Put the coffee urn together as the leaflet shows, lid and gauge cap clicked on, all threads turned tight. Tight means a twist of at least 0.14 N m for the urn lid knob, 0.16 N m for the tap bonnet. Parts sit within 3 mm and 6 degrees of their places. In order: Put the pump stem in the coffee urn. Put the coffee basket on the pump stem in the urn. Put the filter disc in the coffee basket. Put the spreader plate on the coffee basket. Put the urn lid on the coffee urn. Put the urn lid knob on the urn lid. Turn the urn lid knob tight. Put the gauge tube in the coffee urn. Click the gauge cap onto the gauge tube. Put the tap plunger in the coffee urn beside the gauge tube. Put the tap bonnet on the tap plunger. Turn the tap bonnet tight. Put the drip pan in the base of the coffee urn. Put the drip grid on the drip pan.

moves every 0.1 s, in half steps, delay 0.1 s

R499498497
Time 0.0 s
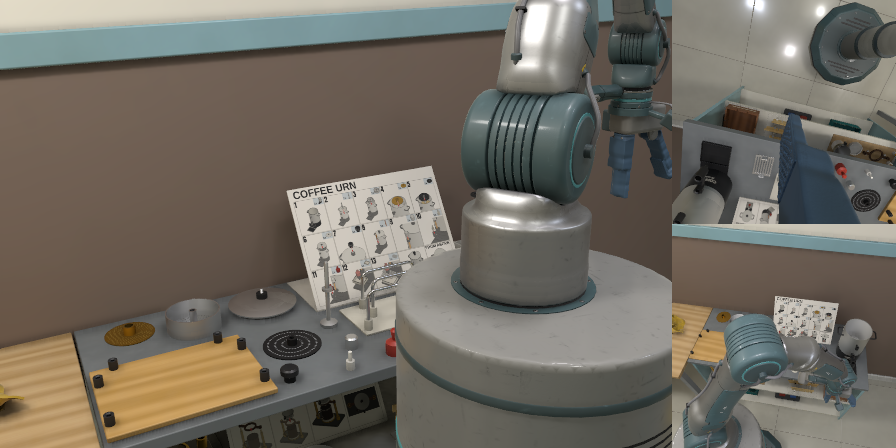C520 R623595533499600500409500459090e586460480

E510507
E536525
E569548
E597567
E607575
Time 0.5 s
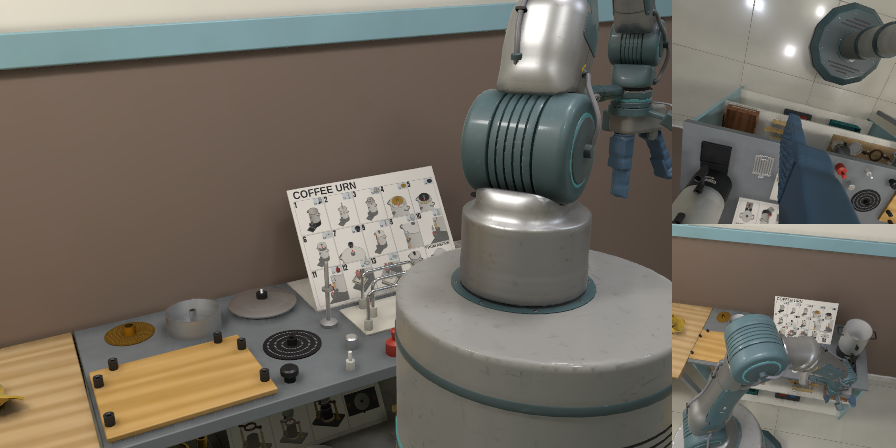C520 R623595533499600500409499459090e586460480

E597568
E568547
hold
hold
hold
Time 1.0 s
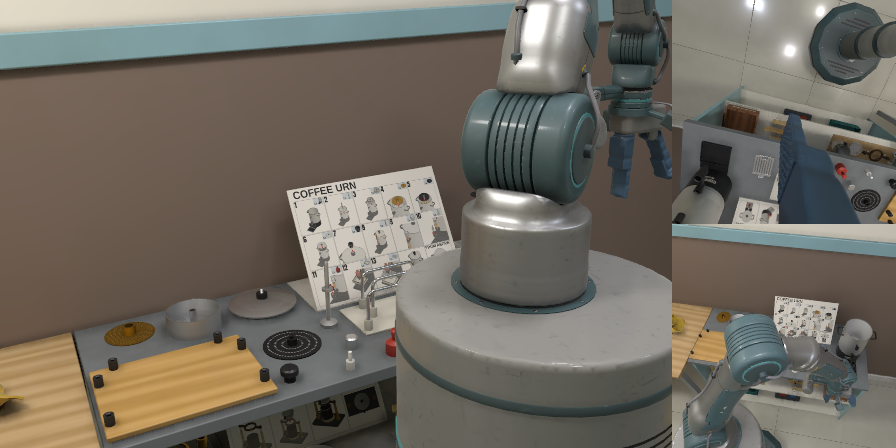C520 R623595533499600500409499459090e586460480

hold
hold
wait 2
B505498500
B515494500
B529489499
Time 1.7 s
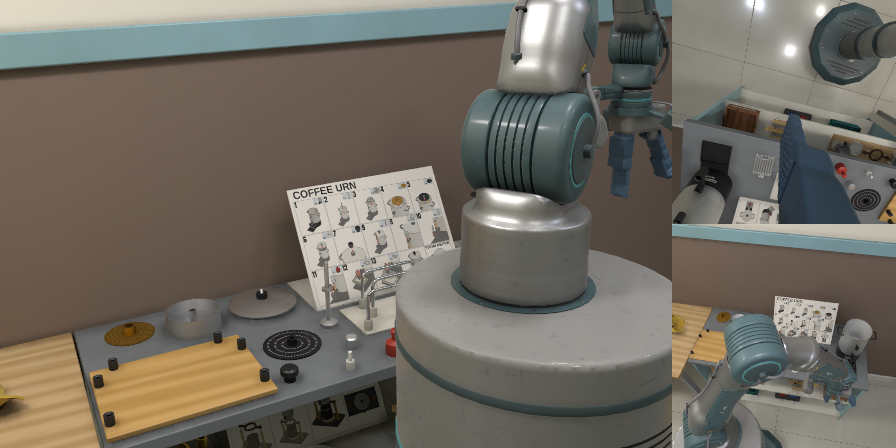C520 R623594533499600500409500459090e586460481

B541484499
B549480499
B554478499
B554478499
B551480499
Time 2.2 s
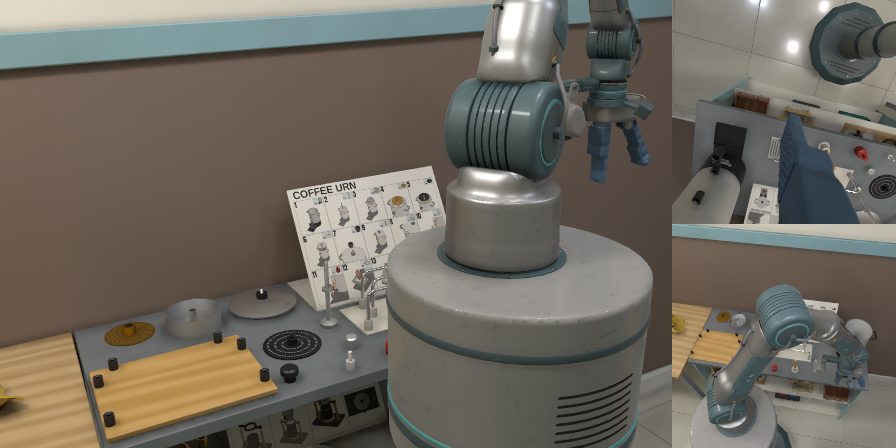C520 R623595561499600500409499460090e585460505

B543483499
B533487499
B520492500
hold
hold
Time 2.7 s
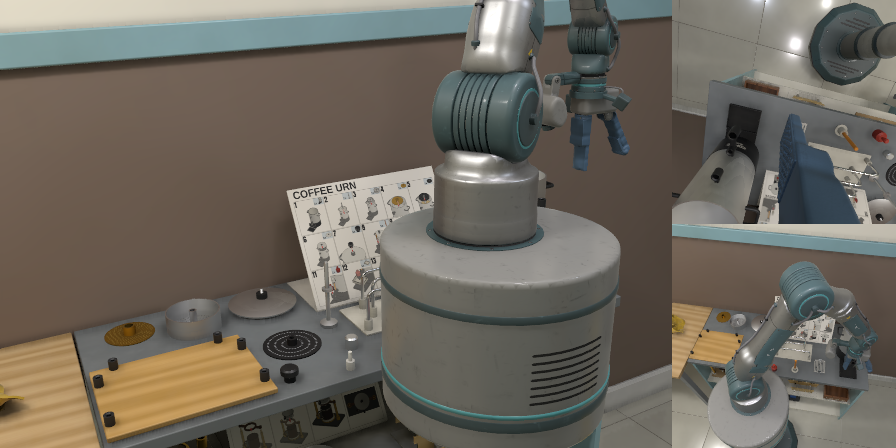C520 R622595579499600500408499460090e584460527

hold
hold
hold
hold
hold
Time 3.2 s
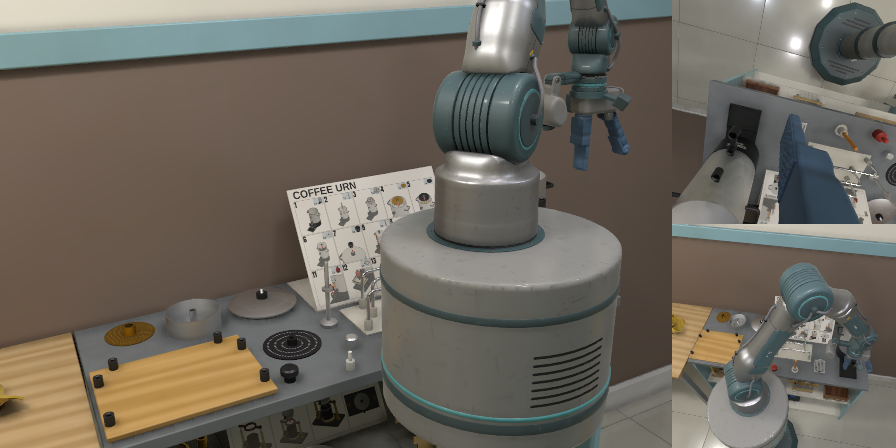C520 R622595579499600500408499460090e584460527

hold
R486490498504498502460
R467482501507496503460
R442468503511494505460
R421456506516494507500
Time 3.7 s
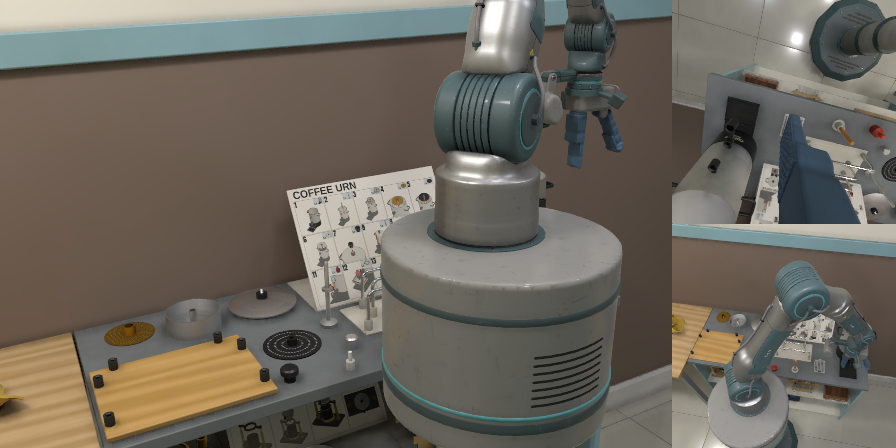C520 R615591580497600504410500457073e580457523

R409450506520492509462
R405448508522490510500
R404448508521490513500
R403448508520492513500
R402446508520490513500
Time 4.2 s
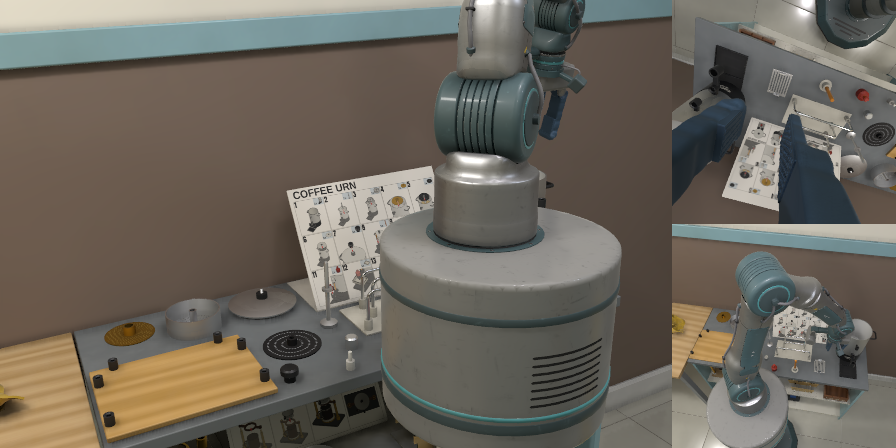C520 R593580582489597520413501451035e568451511

R399446507520490514500
R400448508518490513500
R400450506516490512500
R399450506516490512500
R399452507516490513500
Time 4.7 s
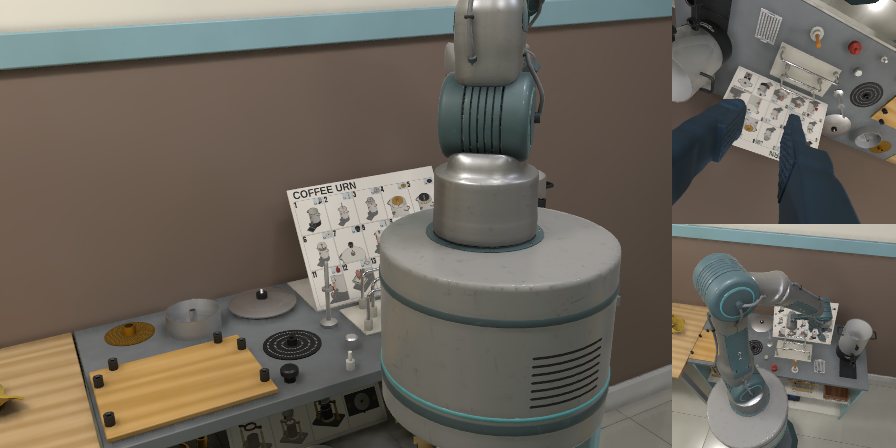C520 R566566585478591534417501444035e557447495

R399454505514488512500
R398454505512488511500
R396456505510488510500
R397458505510490510500
R397458506510490510500
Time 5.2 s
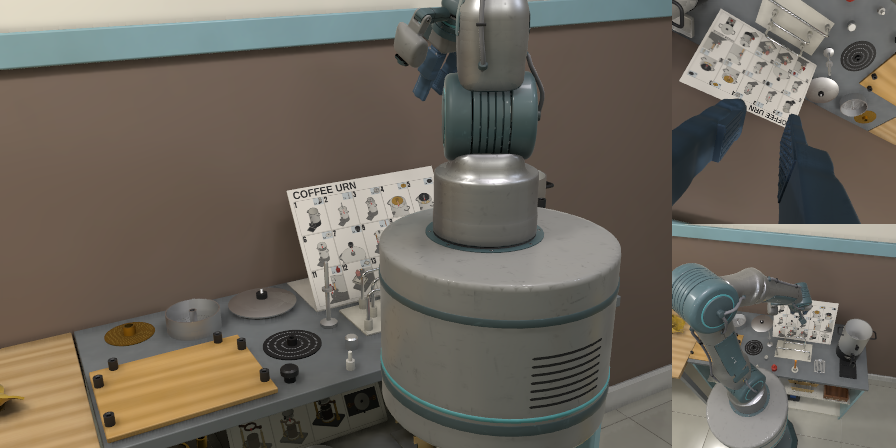C520 R539555587467585541423501437035e554447483

R397458505508488509500
R397460506506488508500
R397462506506488508500
R398462506506488508500
R401462504506490508500
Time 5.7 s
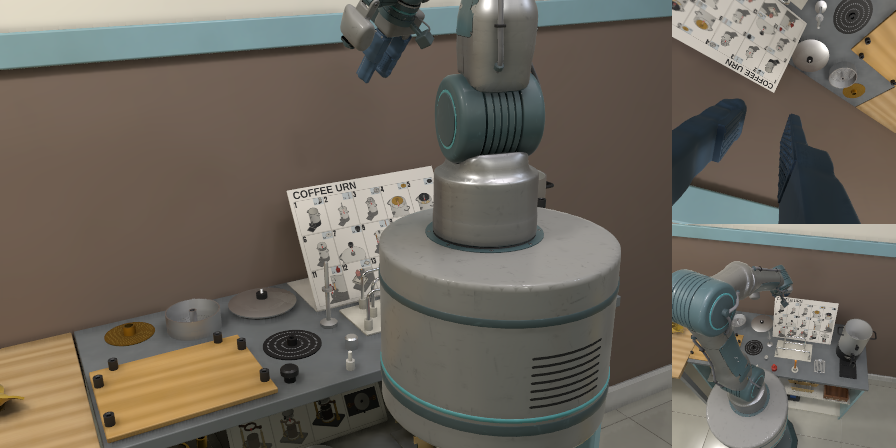C520 R509545589458580543430501429035e555447481

R412466502504490507500
R428472502504492507500
R449480501504494504500
R467484500503496503500
R486490499
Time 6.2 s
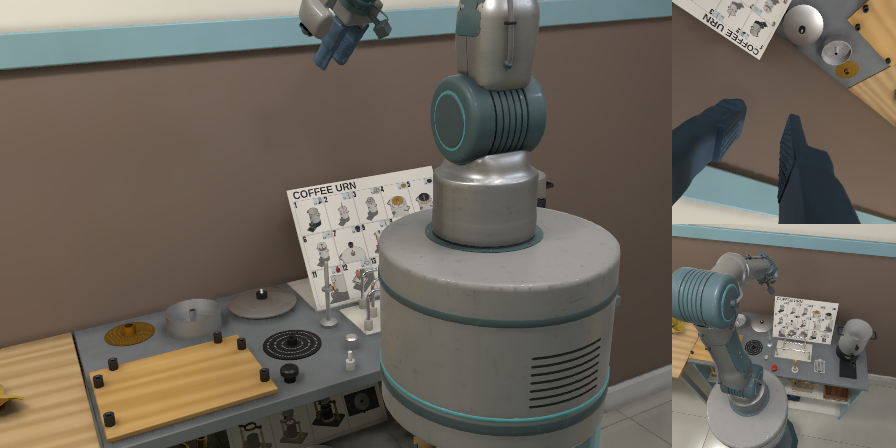C520 R492539590453577543434501425035e555447484

hold
hold
hold
R500498497
hold
R502496496
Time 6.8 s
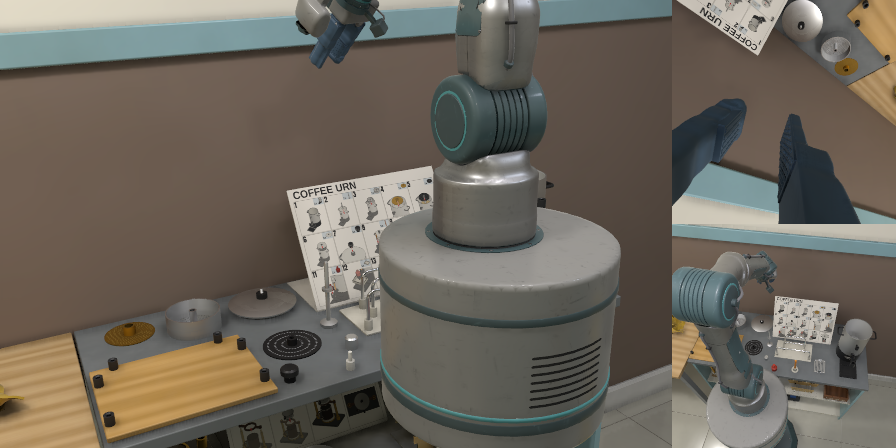C520 R491538590452577542434500425035e555447484

hold
R502496496
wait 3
R500500497
R500506497e500510503
R502514499e498518501
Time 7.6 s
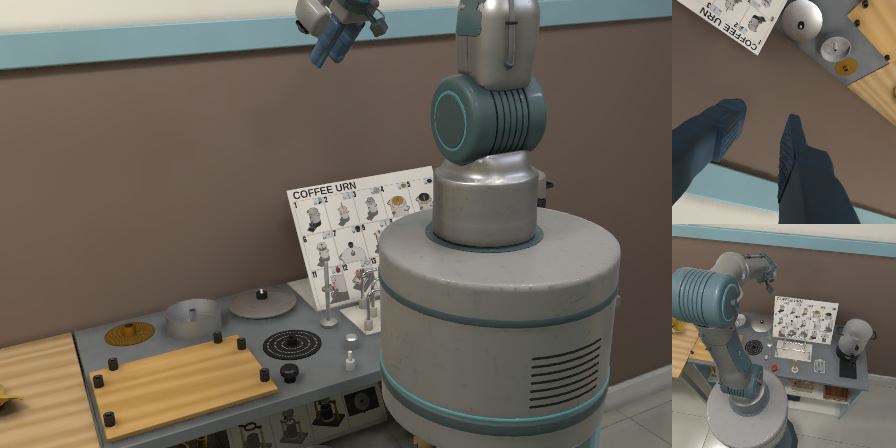C520 R491538590452577542434500425035e555447484

R502520499e498524501
R502526499e498530501
R502532496e500536500
R502538496e498540501
R500544497e498540504
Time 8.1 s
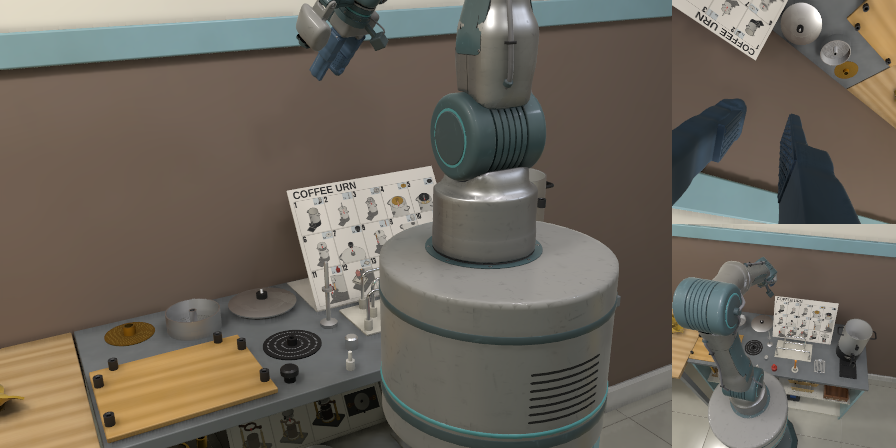C520 R491546590452577542434500425035e555456484

R502550499e497542508
R502546499e498542504
R503542497e498542501
R502538496e500542500
R502540496e500542503
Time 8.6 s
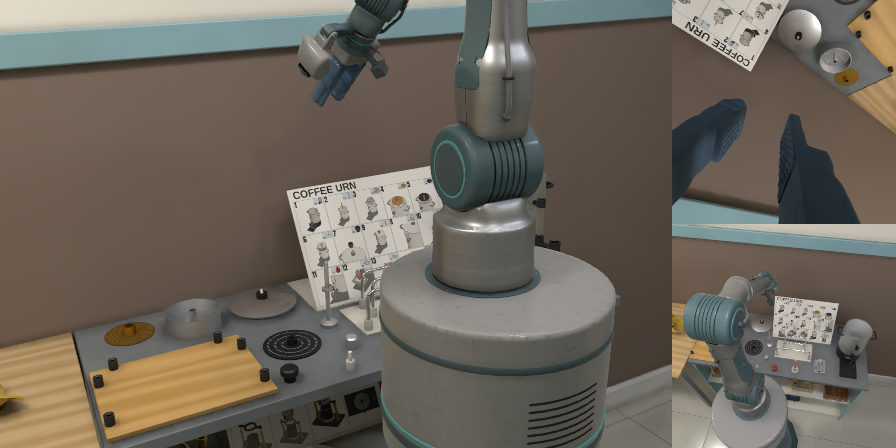C520 R491558590452577542434500425035e555465485

R500538497e498542501
R502538499e498542501
R502540499e498542501
R500542497e500542503
R500538497e498542501
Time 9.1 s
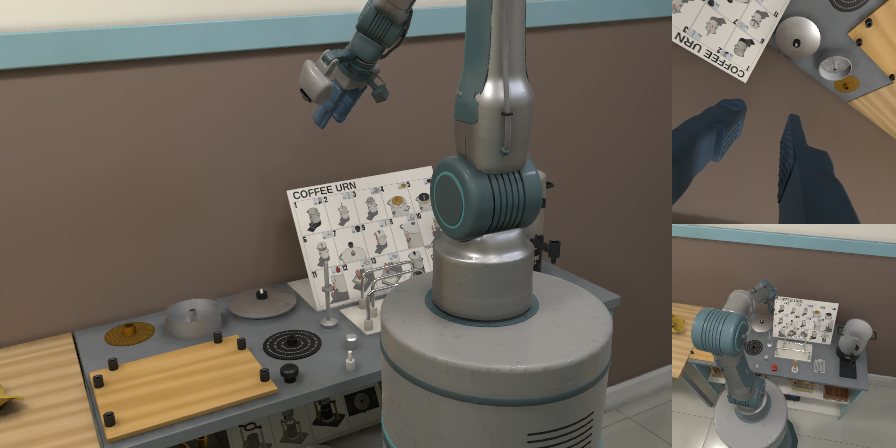C520 R491569590452577542434500425035e555476485

R500540497e498542501
R503538497e498542501
R503538497e500542500
R502540499e498542501
R500540497e500542503
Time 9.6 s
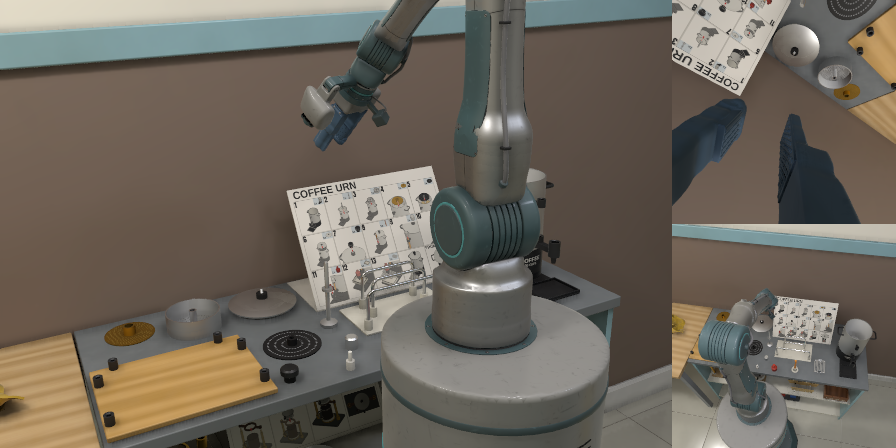C520 R491581590452577542434500425035e555488484

R500538497e498540501
R500536497e498540501
R502538499e498540501
R502538499e498542501
R502540499e498542501
